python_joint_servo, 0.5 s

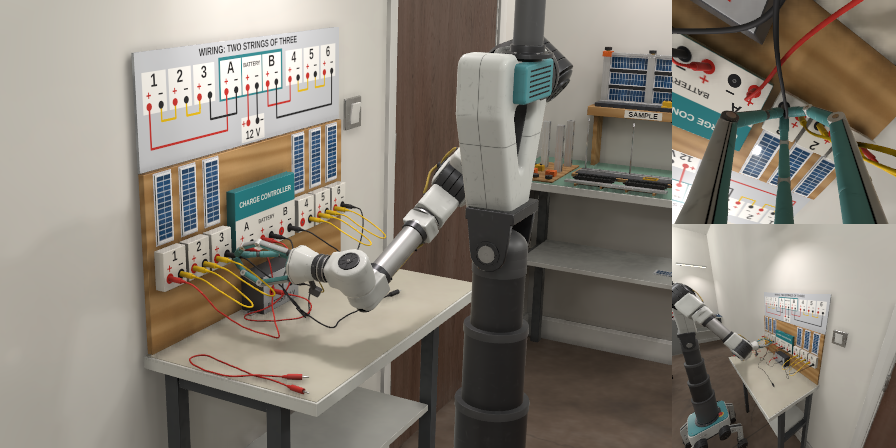R joints 40 28 -100 85 -54 -77 32, 622 -40 967, 100 1 -4, -1 100 1, 2, tips 0 -7 199, 8 6 199, -5 3 198. Torso joints 514. Base. Camera -625 1631 1631, 49 -83 -27, -86 -51 0
arm.servo_j([0.693, 0.485, -1.746, 1.492, -0.943, -1.337, 0.555])
arm.gripper.move(0.002)
arm.move_thumb(0.000, -0.007, 0.199)
arm.move_index(0.008, 0.006, 0.199)
arm.move_middle(-0.005, 0.003, 0.198)
torso.move(0.514)
base.move(0.000, 0.000, 0.000)

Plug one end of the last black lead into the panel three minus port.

arm.servo_j([0.682, 0.482, -1.741, 1.495, -0.950, -1.350, 0.547])
arm.gripper.move(0.000)
arm.move_thumb(0.000, 0.001, 0.197)
arm.move_index(-0.003, -0.002, 0.196)
arm.move_middle(0.003, -0.002, 0.196)
